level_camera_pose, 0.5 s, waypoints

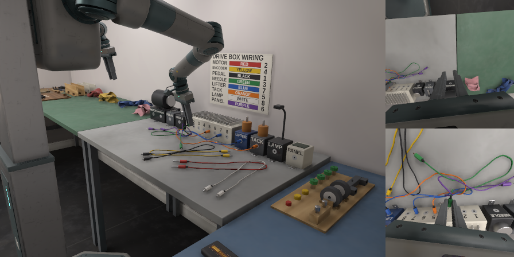R -13 377 1390, 22 97 12, -48 0 88, 13. L -448 168 1599, 16 97 16, -72 0 69, 22. Base. Camera 460, 0 28 96, 100 0 0
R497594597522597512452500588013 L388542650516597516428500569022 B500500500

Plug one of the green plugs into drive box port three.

R501602604519597517434500575000
